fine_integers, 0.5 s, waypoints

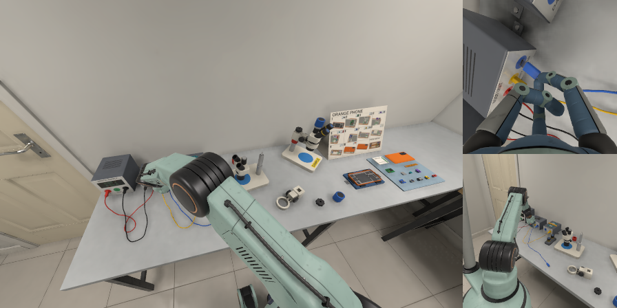R 566 407 816, 42 0 -91, -91 1 -42, 10, tips 0 27 98, 5 2 145, -6 1 145. Base. Camera 54 192 1498, 70 -16 -70, -22 -98 0
56616,40671,81603,-19700,19894,-4339,973,0,2653,9759,537,183,14492,-625,136,14529,0,0,0

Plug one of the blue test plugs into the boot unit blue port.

57099,40711,81616,-19696,19889,-4342,0,0,2663,9747,-423,63,13973,274,112,14114,0,2,0
